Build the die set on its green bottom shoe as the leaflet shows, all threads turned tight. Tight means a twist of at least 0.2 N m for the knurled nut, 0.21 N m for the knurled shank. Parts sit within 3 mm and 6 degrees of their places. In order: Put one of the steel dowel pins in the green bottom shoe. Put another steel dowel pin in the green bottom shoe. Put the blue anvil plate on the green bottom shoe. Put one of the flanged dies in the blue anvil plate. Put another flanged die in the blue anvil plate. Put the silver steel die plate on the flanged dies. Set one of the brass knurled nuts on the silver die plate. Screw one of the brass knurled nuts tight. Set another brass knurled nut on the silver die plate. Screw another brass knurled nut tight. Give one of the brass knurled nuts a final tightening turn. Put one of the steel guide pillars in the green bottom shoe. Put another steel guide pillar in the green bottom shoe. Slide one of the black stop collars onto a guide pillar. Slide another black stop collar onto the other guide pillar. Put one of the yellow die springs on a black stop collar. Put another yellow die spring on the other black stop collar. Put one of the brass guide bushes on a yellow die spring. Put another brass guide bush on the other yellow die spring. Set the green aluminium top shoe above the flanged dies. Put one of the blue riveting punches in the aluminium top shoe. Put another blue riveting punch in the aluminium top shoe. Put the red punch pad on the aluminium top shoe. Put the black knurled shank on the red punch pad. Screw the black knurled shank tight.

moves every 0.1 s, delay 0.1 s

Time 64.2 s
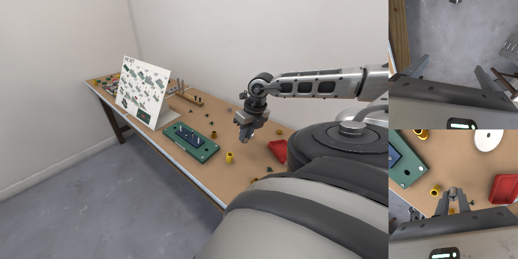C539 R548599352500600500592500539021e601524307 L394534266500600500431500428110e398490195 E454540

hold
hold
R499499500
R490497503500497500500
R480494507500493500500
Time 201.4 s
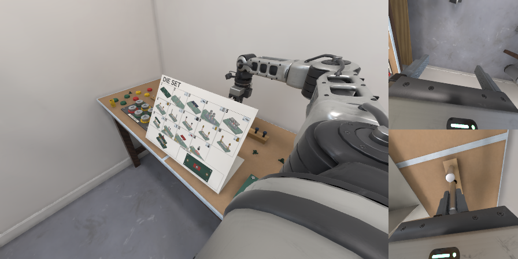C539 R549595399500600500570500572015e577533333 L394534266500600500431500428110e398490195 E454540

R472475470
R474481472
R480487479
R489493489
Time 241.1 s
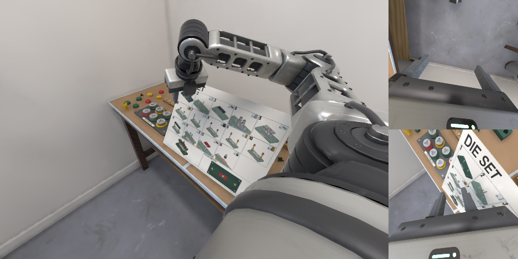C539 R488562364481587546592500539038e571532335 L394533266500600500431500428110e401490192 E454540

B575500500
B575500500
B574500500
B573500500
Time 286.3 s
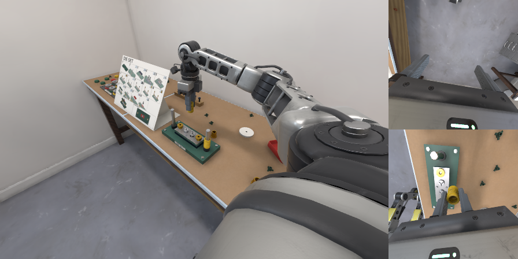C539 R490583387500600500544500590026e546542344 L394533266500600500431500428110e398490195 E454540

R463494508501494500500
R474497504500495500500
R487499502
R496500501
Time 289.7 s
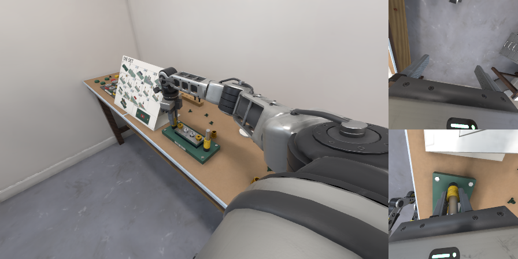C539 R474606390500600500537500593026e528550342 L394533266500600500431500428110e398490195 E454540

hold
hold
R500501500500500500510
hold
R500499500
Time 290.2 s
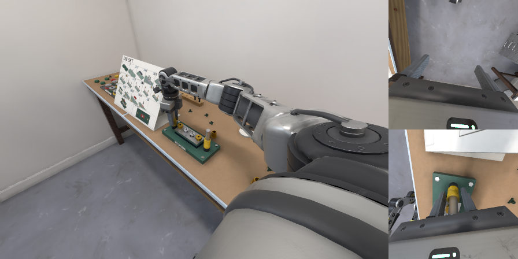C539 R475607390500600500537500593036e529550342 L394533266500600500431500428110e398490195 E454540

R500491500
R500481500
R500468500
R501459500
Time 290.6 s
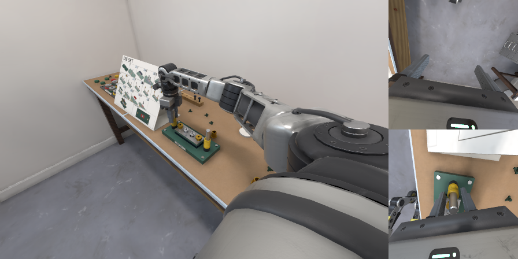C539 R475601390500600500537500593036e529549343 L394533266500600500431500428110e398490195 E454540

R502461499500501500500
R504470497500502500500
R513484492500504500500
R524495487500507500506
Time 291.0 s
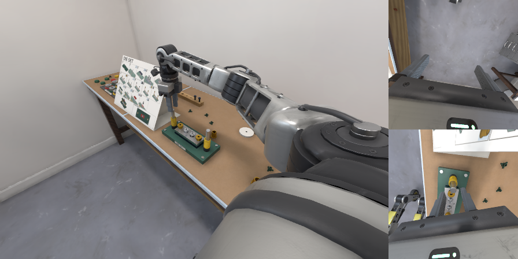C539 R476586389500600500539500592036e531543344 L394533266500600500431500428110e398490195 E454540

R536506484500509500500
R543513483500509500500
R545519485499509500500
R545522488499510500500
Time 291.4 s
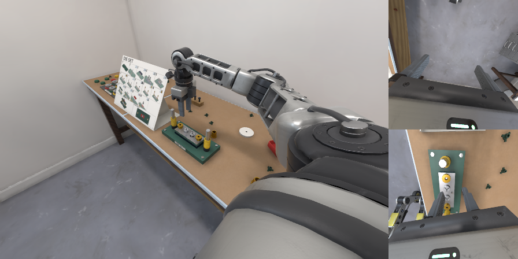C539 R494590382500600501552499585042e554545342 L393533266500600500431500428110e398490195 E454540

R544525492499510500500
R543527495500509500500
R541529498500508500500
R539529501500508500500
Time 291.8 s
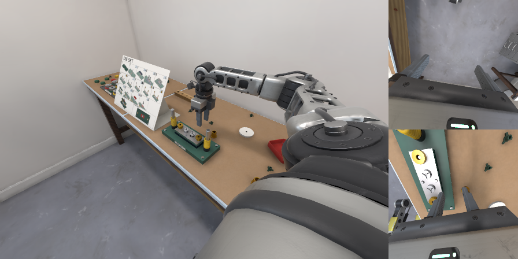C539 R513602379500600501564500577042e571543336 L393533266500600500431500428110e398490195 E454540

R531525502499507500500
R522518502499506500500
R511510502
R504504501
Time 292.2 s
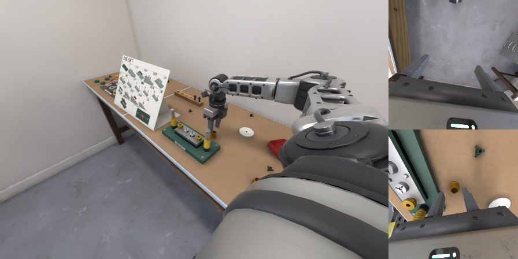C539 R523610380500600500570500572042e576542333 L394533266500600500431500428110e398490195 E454540

hold
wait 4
R499499500
hold
hold
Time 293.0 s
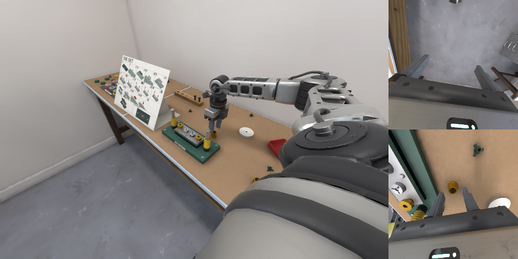C539 R523610380500600500570500572042e576542333 L394533266500600500431500428110e398490195 E454540

hold
R500505500
R500511500
R500516500
R499517500
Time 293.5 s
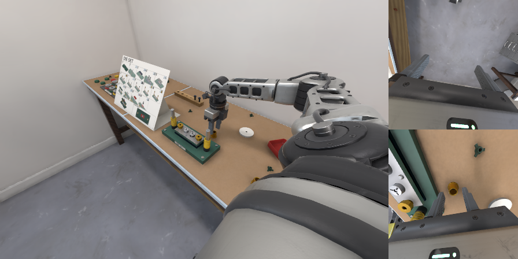C539 R523613380500600500570500572042e575543333 L394533266500600500431500428110e398490195 E454540

R500513500
R500507500
R500503500501501500500
hold
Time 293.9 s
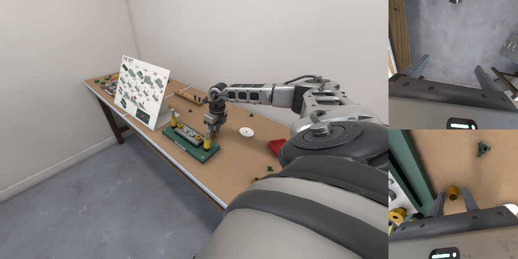C539 R523618380500600500570500572042e574544333 L394533266500600500431500428110e398490195 E454540

hold
hold
R500500500500500500460
R500500500500500500460
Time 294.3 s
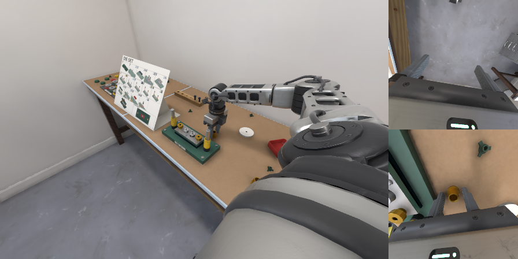C539 R523618380500600501570500571037e575544333 L394533266500600500431500428110e398490195 E454540

R500500500500500500477
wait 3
R500489500
R498478500500499500500
R491466502
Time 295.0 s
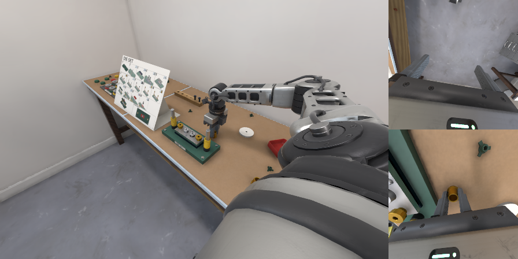C540 R523617380500600500570500571023e575544333 L394533266500600500431500428110e398490195 E454540

R482460503499498500500
R473460505500497500500
R468463506500497499500
R463467507500498499500
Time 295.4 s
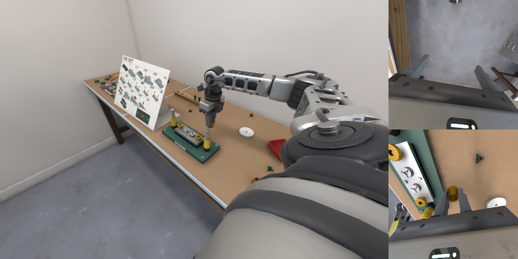C539 R516601381500600500568500573023e571543335 L394533266500600500431500428110e398490195 E454540

R459471508500497500500
R457476508500497500500
R456479508500497500500
R455484508500496500500
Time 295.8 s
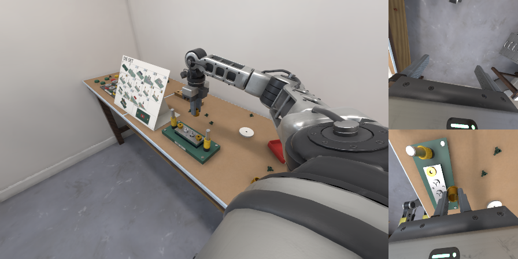C539 R499588384500600500565500576023e555545341 L394533266500600500431500428110e398490195 E454540

R456489508501496500500
R464494506501497500500
R475497504
R488499502500499501500
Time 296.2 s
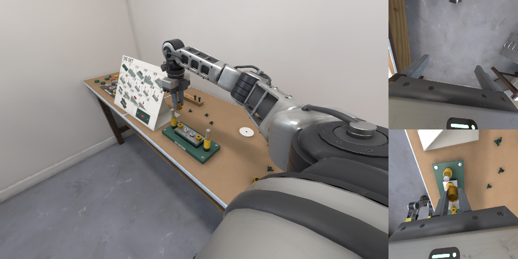C539 R481583387501600500561499579023e536543344 L394533266500600500431500428110e398490195 E454540

R497500501
hold
hold
R495501503
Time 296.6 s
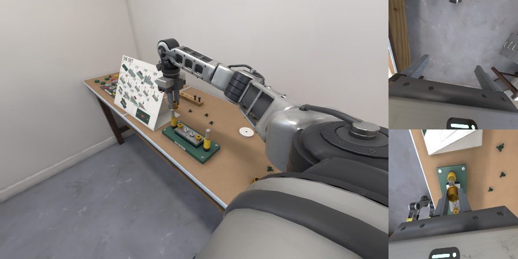C539 R478583388500600500560500580023e533543344 L394533266500600500431500428110e398490195 E454540

R492502506
R492504505
R495505503
R498506501
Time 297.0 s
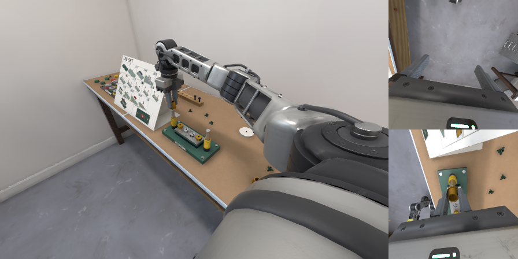C539 R475584390500600500560500580023e529542344 L394533266500600500431500428110e398490195 E454540

R499507501
R500507500
R500506500
hold
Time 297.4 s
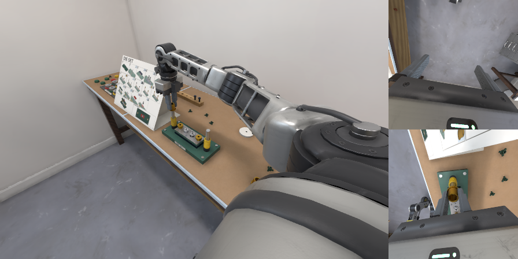C539 R474586390500600500560500580023e528543344 L394533266500600500431500428110e398490195 E454540

R500501500
hold
hold
R500506500
R500512500
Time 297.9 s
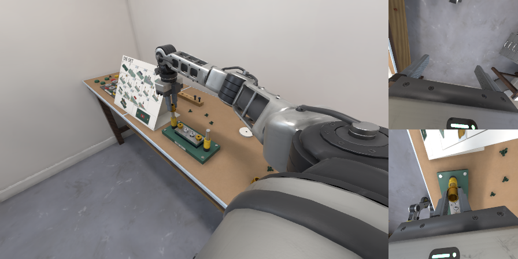C539 R474587390500600500560500580023e528544344 L394533266500600500431500428110e398490195 E454540

R500519500
R500521500
R500516500
R500509500
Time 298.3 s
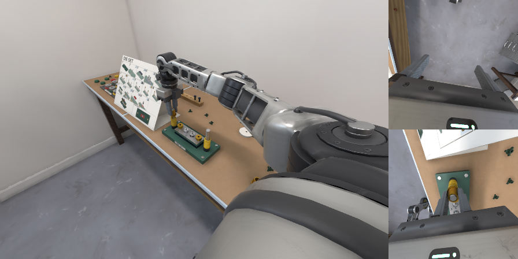C539 R474595390500600500560500580023e529547343 L394533266500600500431500428110e398490195 E454540

R500504500
hold
hold
R500501500500500500510
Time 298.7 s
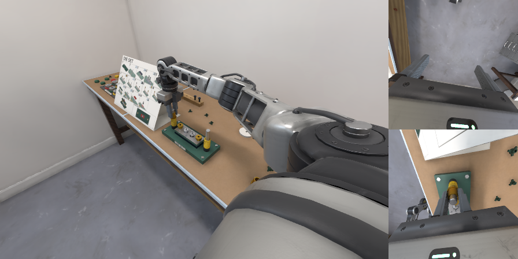C539 R474597390500600500560500580023e529548343 L394533266500600500431500428110e398490195 E454540

hold
hold
hold
R500493500
